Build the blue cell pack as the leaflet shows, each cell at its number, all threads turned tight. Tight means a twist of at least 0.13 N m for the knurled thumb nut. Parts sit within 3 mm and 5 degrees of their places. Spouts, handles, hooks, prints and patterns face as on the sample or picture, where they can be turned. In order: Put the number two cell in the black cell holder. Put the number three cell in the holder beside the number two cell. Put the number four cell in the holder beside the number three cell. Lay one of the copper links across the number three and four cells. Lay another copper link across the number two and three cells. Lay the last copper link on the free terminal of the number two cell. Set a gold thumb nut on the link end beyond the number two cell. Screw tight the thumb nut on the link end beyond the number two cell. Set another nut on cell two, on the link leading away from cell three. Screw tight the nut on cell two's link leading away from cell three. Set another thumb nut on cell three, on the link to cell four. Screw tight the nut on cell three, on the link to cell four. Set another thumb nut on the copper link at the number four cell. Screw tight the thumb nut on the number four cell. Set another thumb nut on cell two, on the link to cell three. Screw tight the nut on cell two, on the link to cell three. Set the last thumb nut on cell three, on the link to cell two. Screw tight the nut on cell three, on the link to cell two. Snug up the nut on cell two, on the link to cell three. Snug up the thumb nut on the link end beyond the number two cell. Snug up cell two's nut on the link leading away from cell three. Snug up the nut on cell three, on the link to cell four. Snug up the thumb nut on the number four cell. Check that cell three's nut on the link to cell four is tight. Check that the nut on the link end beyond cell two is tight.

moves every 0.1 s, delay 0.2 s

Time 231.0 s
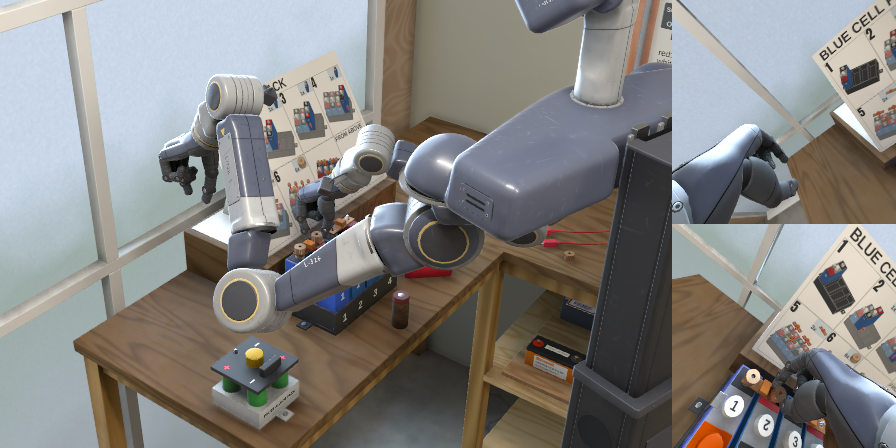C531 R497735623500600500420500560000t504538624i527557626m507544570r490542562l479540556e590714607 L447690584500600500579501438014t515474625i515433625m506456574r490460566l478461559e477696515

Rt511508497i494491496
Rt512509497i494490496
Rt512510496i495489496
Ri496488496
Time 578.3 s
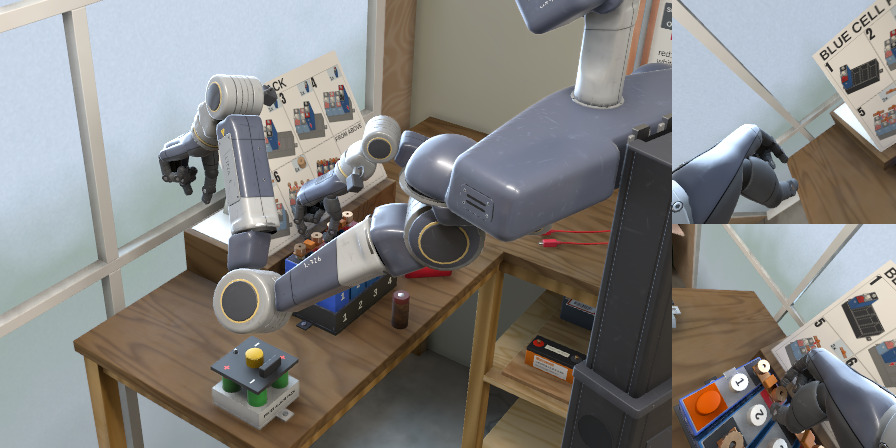C531 R497735622500600500402500520013t515527624i515566625m507544574r490540566l479539559e595712614 L447690584500600500579501438014t515474625i515433625m506456574r490460566l478461559e477696515

Rt500503500i500497500
Rt500503500i500501500
Rt500501500i501497499
Rt501507498i502489497m500500498r500500498l500500499
Rt501514495i503482494m500500497r500500497l500500497
Rt501517494i503480493m500500497
Rm500500497r500500497
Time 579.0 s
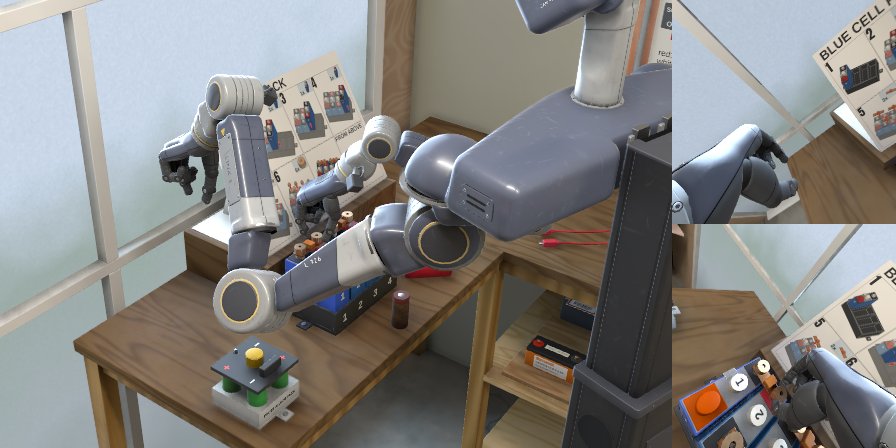C531 R496735622500600500402500520007t516531624i516563625m507544573r490540565l479539559e595712614 L447690584500600500579501438014t515474625i515433625m506456574r490460566l478461559e477696515

Rm500500497r500500497l501501498
Rm500500497l501501498
Rm500500497r500500497l501501498
hold
R501499499500501500500m500500497r500501497l500500498
R502499499500507500500
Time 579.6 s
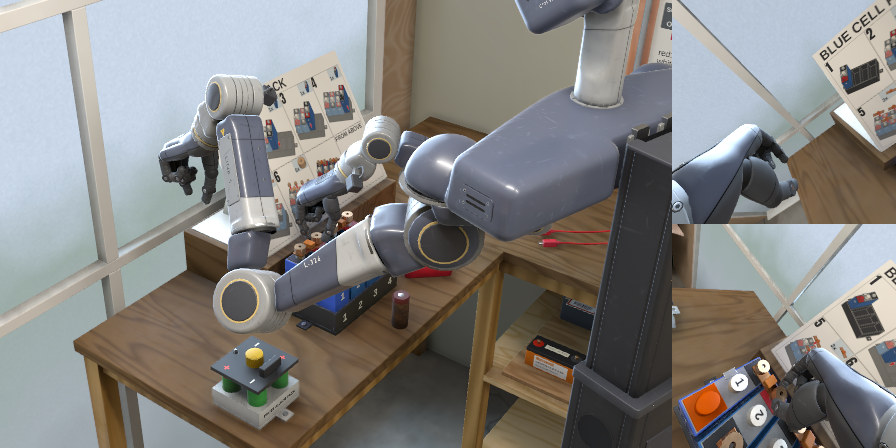C531 R496735622500600500402500520006t516532624i515562625m507544568r491540560l479540554e595712614 L447690584500600500579501438014t515474625i515433625m506456574r490460566l478461559e477696515

R502499499500514500500m500500497l500500498
R502500499500518500500m500500497r499501498l500501498
R502499500500519500500
R502499500500519500500
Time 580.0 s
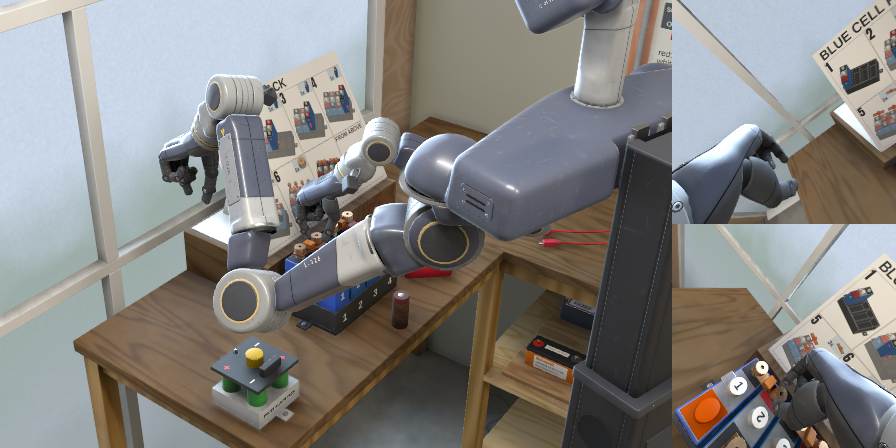C531 R496735622500600500405500530006t515532624i515561625m507544565r491541558l479541552e594713613 L447690584500600500579501438014t515474625i515433625m506456574r490460566l478461559e477696515

R502499500500519500500t505516495m500501499r500502499
R502499500500519500500
R502499500500520500500e490495497
R502499500500520500500t509516495
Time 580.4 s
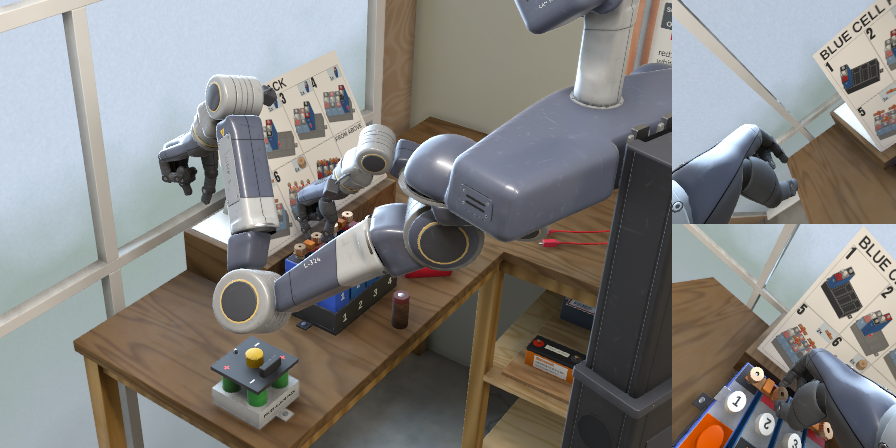C531 R496735622500600500417500556005t511533623i516561625m507544563r490542556l478542551e592713610 L447690584500600500579501438014t515474625i515433625m506456574r490460566l478461559e477696515

R502499500500519500500
R502499500500519500500
R502499500500519499500t511516495i502483494
R502499499500514499500
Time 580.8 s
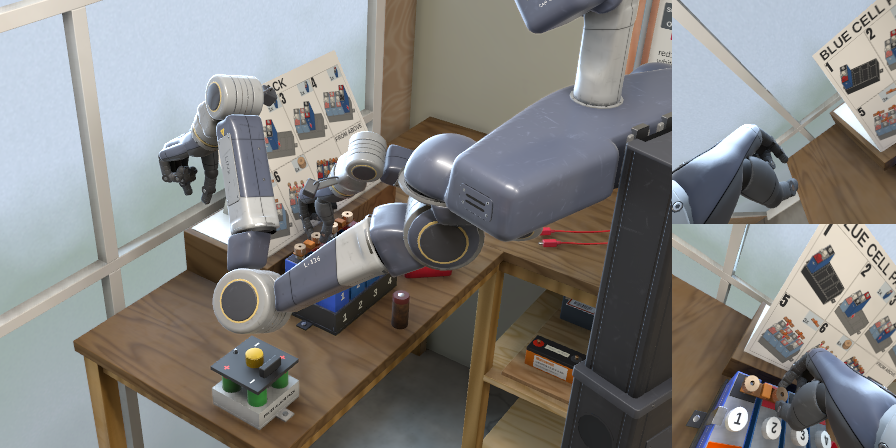C531 R496735622499600500436500577006t510533623i516561625m507545563r490543556l478542551e588712608 L447690584500600500579501438014t515474625i515433625m506456574r490460566l478461559e477696515

Rt513517495
hold
R503499500
Rt511515495i501486495
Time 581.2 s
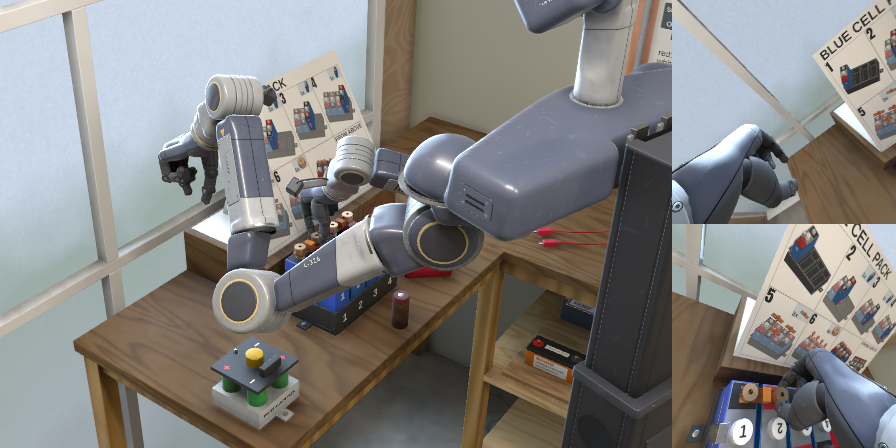C531 R496735622500600500452500588006t510532623i516561625m507545563r490543556l478542551e584710606 L447691584500600500579500438014t515474625i515433625m506456574r490460566l478461559e477696515

Rt504506498i500494498
Rt497500500i501501500
Rt496498500i500502500
Rt498496500i501503500
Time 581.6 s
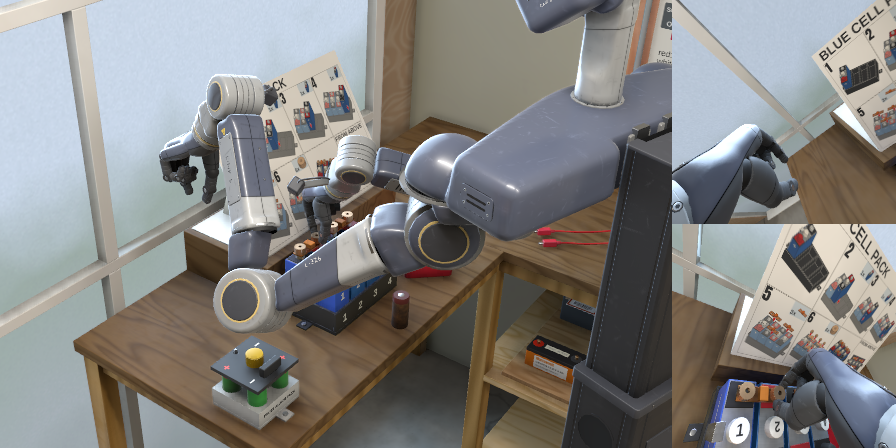C531 R497735623500600500453500588006t514532623i515561625m507545563r490543556l478542551e584710606 L448690584499600500579501438014t515474625i515433625m506456574r490460566l478461559e477696515

Rt499496500i500503500
Rt502495500i500505500m500499504r500498504l500500502
Rt503496501m500498507l500499503
Rt504497501m499499508r500498507l501498506
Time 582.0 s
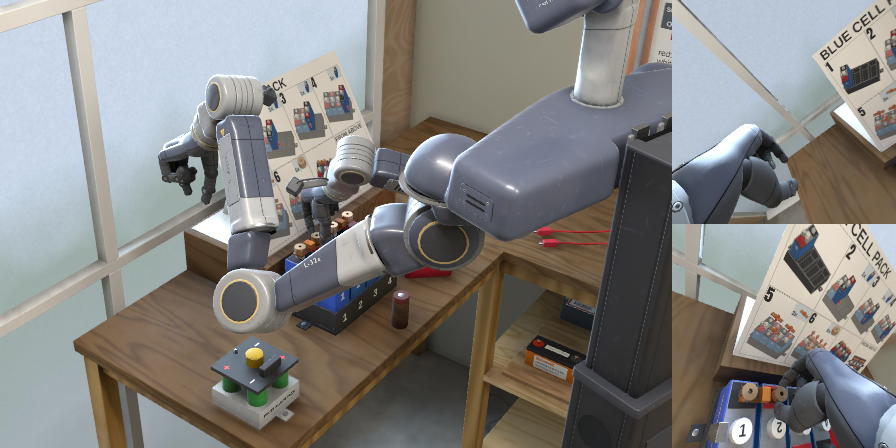C531 R496735622500600500453500588011t510529623i516565625m507545563r490543556l478542551e584710606 L447691584500600500579500438014t515474625i515433625m506456574r490460566l478461559e477696515

Rm499499507
Rm499500505r500499504l500500503
Rt501500500i499500500m500500502r500500502l500500502
Rm500500502r500500502l500500502
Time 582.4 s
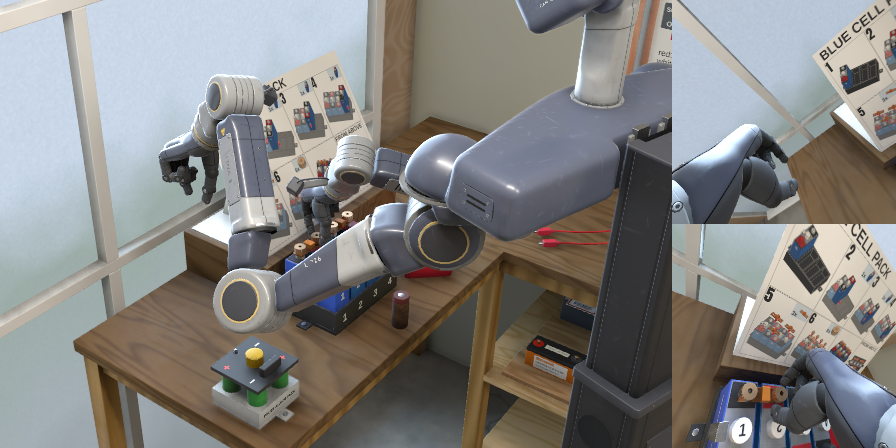C531 R497735622500600500452500588017t513525624i516569625m506544570r490541561l479540555e584710606 L447690584500600500579501438014t515474625i515433625m506456574r490460566l478461559e477696515

R501497499r500500502l500499502
R502494500
R503490501500498501500
R504488503500496500500
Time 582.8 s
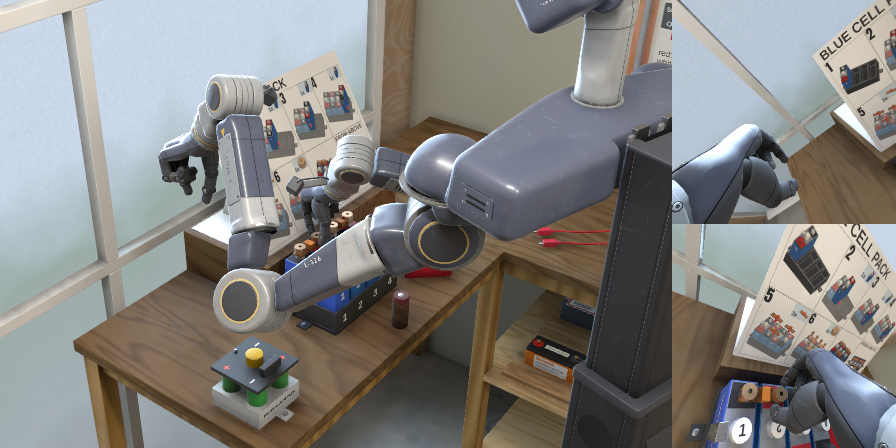C531 R496735622500600500452500588017t515525624i515570625m506543574r490540565l479539559e584710606 L447690584500600500579501438014t515474625i515433625m506456574r490460566l478461559e477696515

R507490507500491500500m500501500
R510494512501486500500
R512498514500483500500
R513499514500482500500
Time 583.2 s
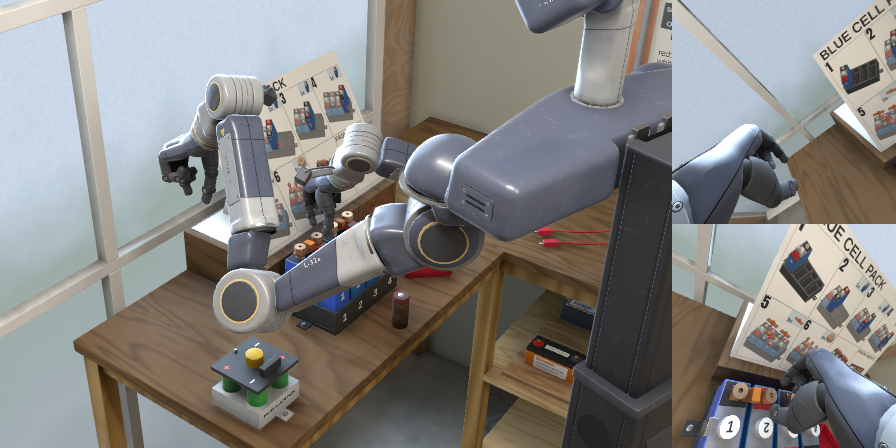C531 R498730625500600500444500583017t515525624i515570625m506543574r490540566l478539559e585710608 L447690584500600500579501438014t515474625i515433625m506456574r490460566l478461559e477696515

R512501514500483500500
R511503513500484501500
R508506508500488501500
R505509504500495500500
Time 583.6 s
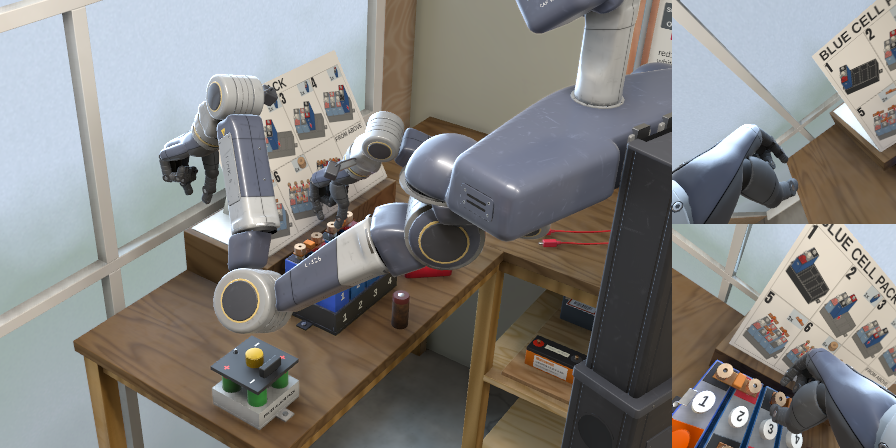C531 R503731631500600500424500565017t515525624i515569625m506544574r490540566l478539559e593713612 L448690584500600500579501438014t515474625i515433625m506456574r490460566l478461559e477696515

R502510500e504501502
R501507500500500500500
R501503501
R502501500
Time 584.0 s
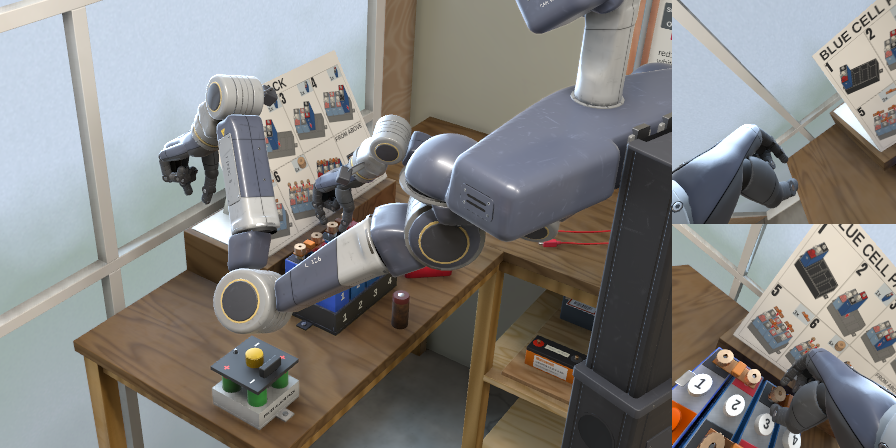C531 R504735632500600500420500559017t515525624i515569625m506544574r490540566l478539559e597715612 L447690584500600500579501438014t515474625i515433625m506456574r490460566l478461559e477696515

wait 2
Rt500502500i500497500
Rt500505500i500495500
Ri500495500
Rt500505500i500494500
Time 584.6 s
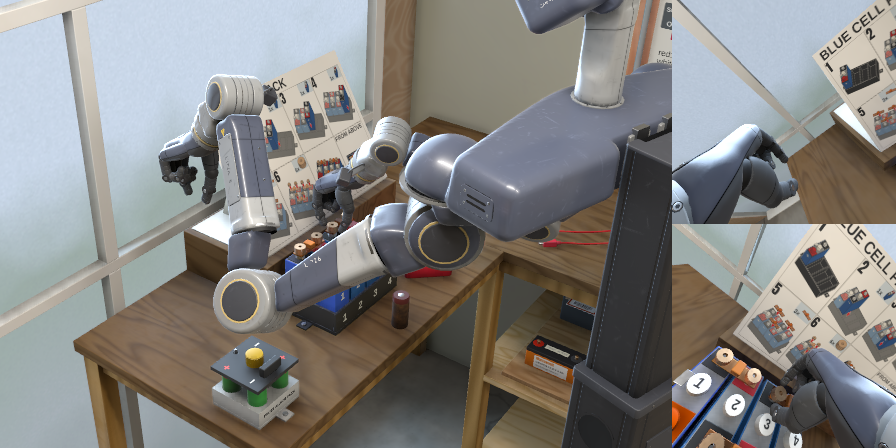C531 R504735633500600500420500559016t515525624i515569625m506544574r490540566l478539559e598715613 L447690584500600500579501438014t515474625i515433625m506456574r490460566l478461559e477696515

Rt500504500i500494500
Rt500504500i501494500
Rt500502499i500497499
Rt501508498i502491497m500500499r500500499l501500499
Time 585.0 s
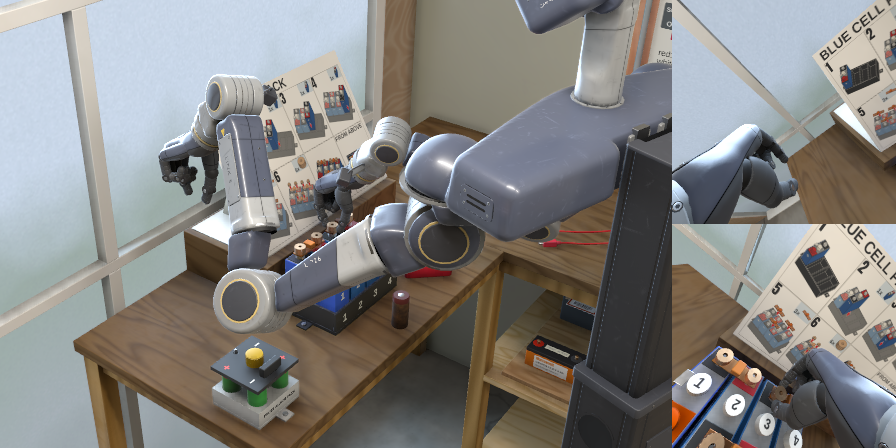C531 R504735633500600500420500559008t515530625i515563626m506544574r490540566l478539559e598715613 L447690584500600500579501438014t515474625i515433625m506456574r490460566l478461559e477696515

Rt501514495i502485494m500500497r500500497l501500497
Rt502517495i503483494
Rt502517494i503483494m500500497r500500497
Rm500500497r500500497l501501498
Rm500500497l501501498
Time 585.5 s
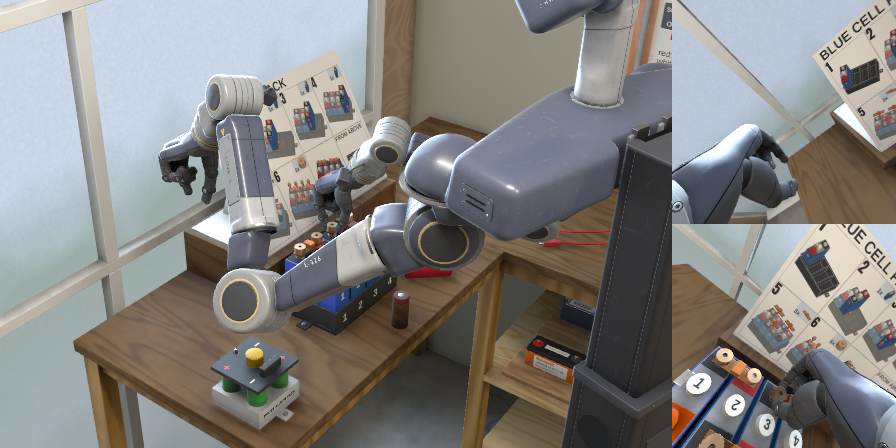C531 R504735633500600500420500559006t515532624i515561625m506544572r490540563l479539557e598715613 L447690584500600500579501438014t515474625i515433625m506456574r490460566l478461559e477696515

Rt502516495m500500497r500500497l500501498
hold
Rm500500497r500501497l500500498
hold
Rm500500497l500501498
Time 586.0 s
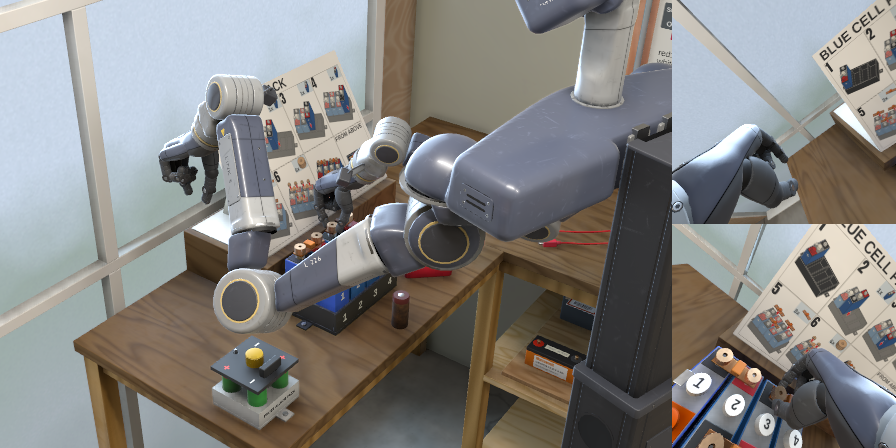C531 R504735633500600500420500559006t515532624i516561625m506544568r491540559l479540554e598715613 L447690584500600500579501438014t515474625i515433625m506456574r490460566l478461559e477696515

Rm500500497r499501498
hold
hold
Rt503516495m500501499r500502499l500501499
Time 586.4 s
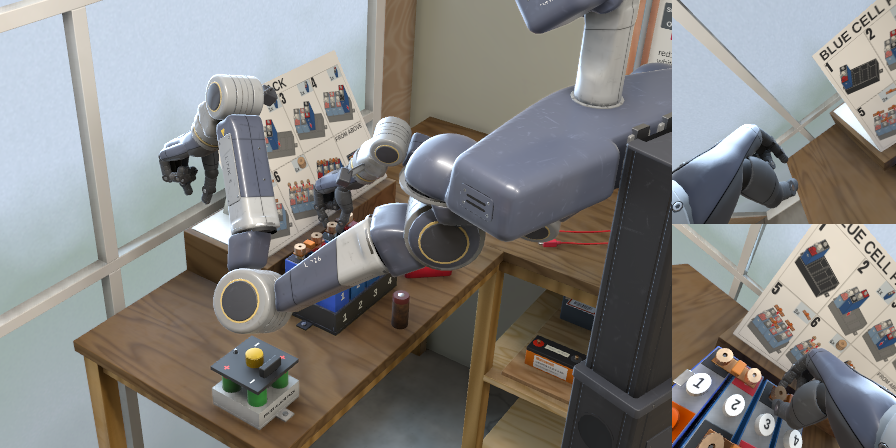C531 R504735633500600500420500559006t515532624i516561625m506544564r490541557l479541552e598715613 L447690584500600500579501438014t515474625i515433625m506456574r490460566l478461559e477696515

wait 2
Rt501512496i501488496m500499501r500499501l500499501
Rt500498500i500502500m500499502r500498502l500499502
Rt499495500i501505500m500499503r500499503l501499503
Rt495497500i506503500m500500503r500499503
Rt490501500i510499500m500500503l501500502
Rt487505500i512495500r500500502
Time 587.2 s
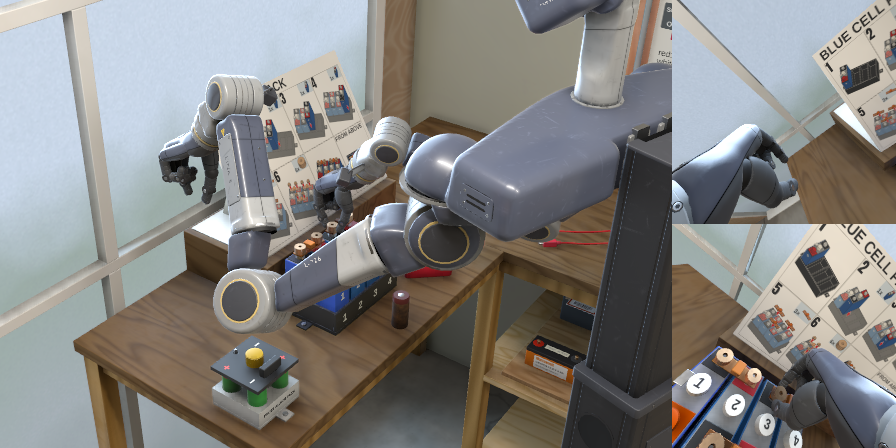C531 R504735633500600500420500559009t515530624i516564625m506544564r490541558l478541553e598715613 L447690584500600500579501438014t515474625i515433625m506456574r490460566l478461559e477696515

Rt490507500i509493500m500500502l500500501
Rt498509500i502491499r500500501
Rt508513499i495487497l500500501
Rt513517496i491483494m500500501r500500501
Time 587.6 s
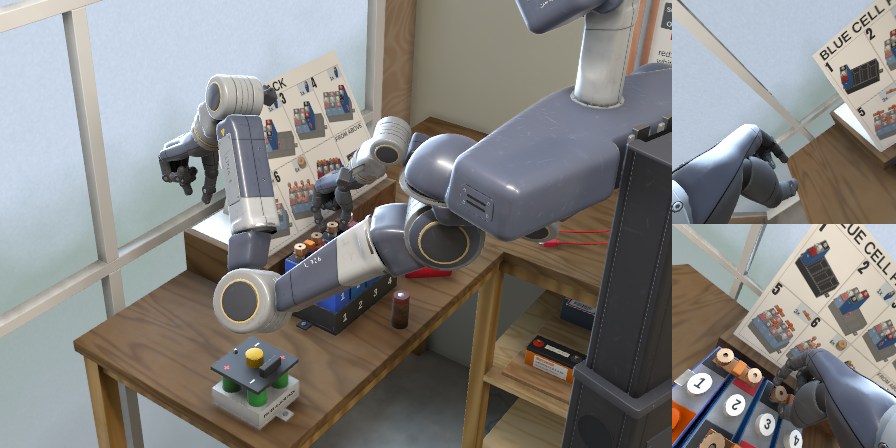C531 R504735632500600500420500559005t502532624i529561626m506544567r490541560l479541555e598715613 L447690584500600500579501438014t515474625i515433625m506456574r490460566l478461559e477696515

Rt514511498i493487495
Ri494488495r500500501
Rt514511497m500500501
Rt514512496i494487494l501499501
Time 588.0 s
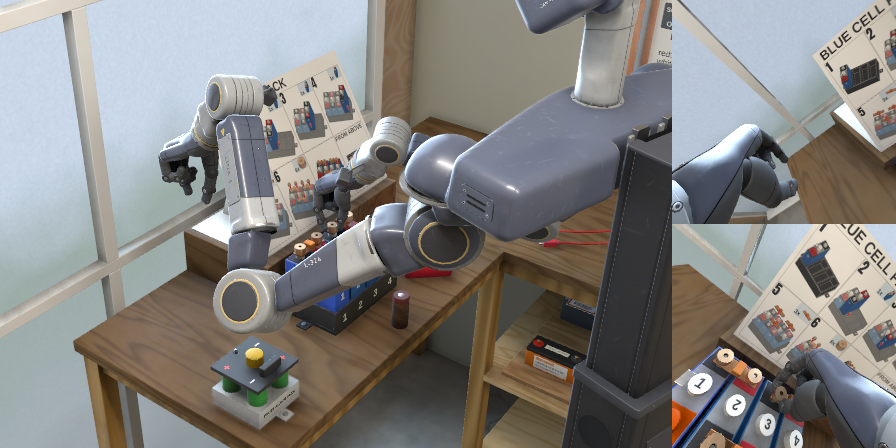C531 R504735632500600500419500559000t505537624i526557626m506544569r490541561l478541556e598715613 L447690584500600500579501438014t515474625i515433625m506456574r490460566l478461559e477696515

Rt515514495i494486493
Rt515515494
Ri496485493
Rt516517494
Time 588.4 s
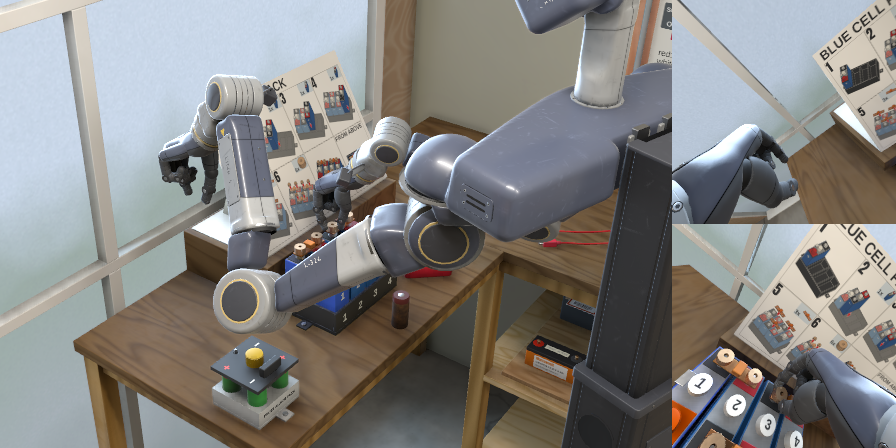C531 R504735632500600500419500559000t505536624i524558626m506544569r490541562l479540556e598715613 L447690584500600500579501438014t515474625i515433625m506456574r490460566l478461559e477696515

hold
Rt511498501i496502500
Rt511495501i496505500
Rt511494501i497506500
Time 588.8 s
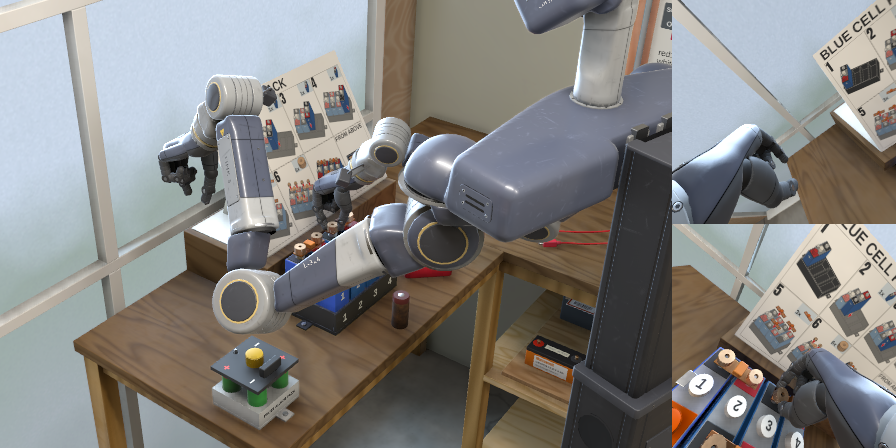C531 R504735632500600500419500559003t505534623i519559625m506544570r490541562l479540556e598715612 L447691584500600500579500438014t515474625i515433625m506456574r490460566l478461559e477696515

Rt502496500i502504500
Rt493500499i508501500
Rt487504500i512496500
Rt487507500i512493500
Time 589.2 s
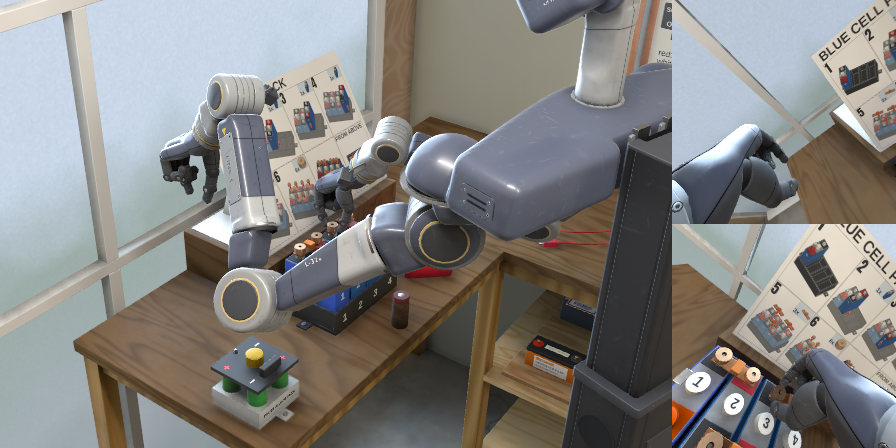C531 R504735633500600500420500559012t516528624i516565625m506544570r490541562l479540556e598715613 L448690584499600500579501438014t515474625i515433625m506456574r490460566l478461559e477696515

Rt493508500i506492500
Rt504512499i498488498
Rt512516497i493484495
Rt513517496i492483493
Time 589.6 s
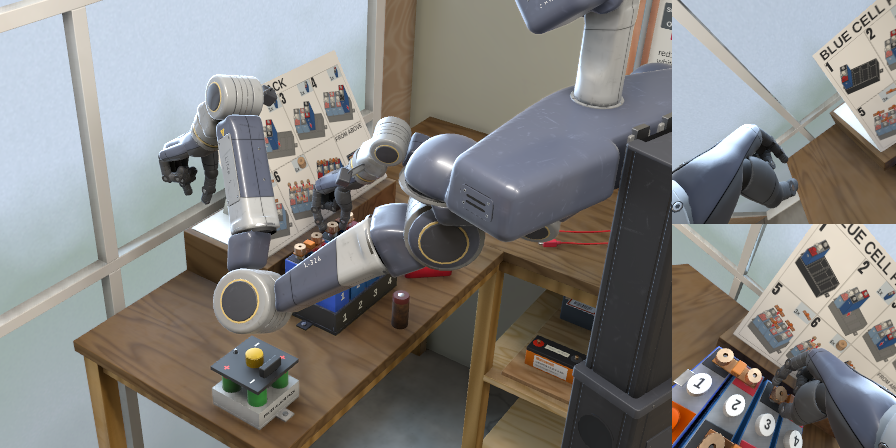C531 R504735633500600500420500559004t502533625i530560626m506544570r490541562l479540556e598715613 L447690584500600500579501438014t515474625i515433625m506456574r490460566l478461559e477696515

Rt514510498i493487495
Rt514511497i493487494
Rt514512496i493487494
Rt514513495i494486493
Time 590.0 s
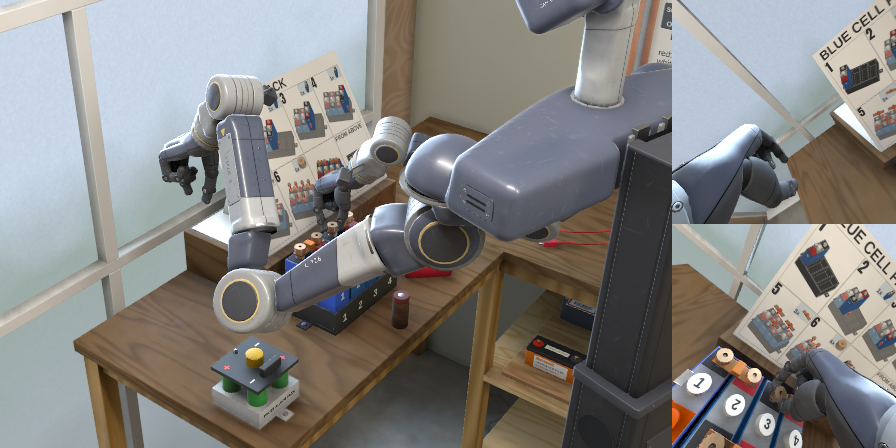C531 R504735633500600500420500559000t506537625i528556626m506544570r490541562l479540556e598715613 L447690584500600500579501438014t515474625i515433625m506456574r490460566l478461559e477696515

Rt514514494i494486493
Rt515515494i495485493
Rt515516494
Rt515517494
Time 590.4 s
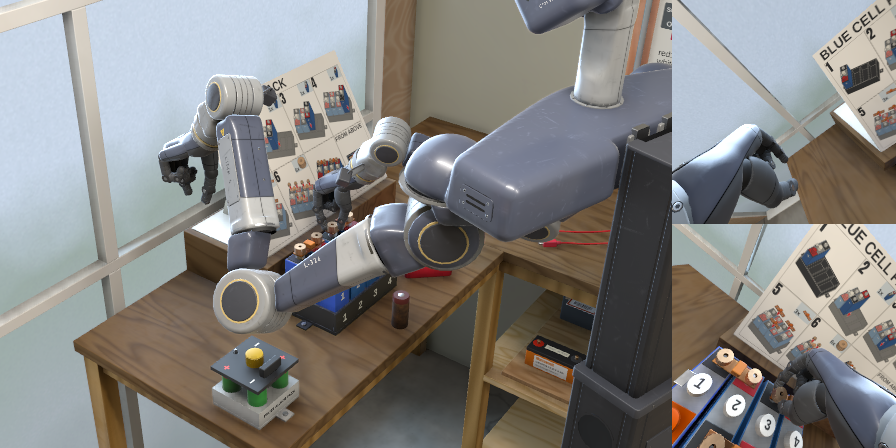C531 R504735632500600500419500559001t506535624i523558625m506544570r490541562l479540556e598715613 L447691584500600500579500438014t515474625i515433625m506456574r490460566l478461559e477696515

Ri498483494
Rt511511497i498489496
Rt511500500i497500499
Rt507493501i499506500
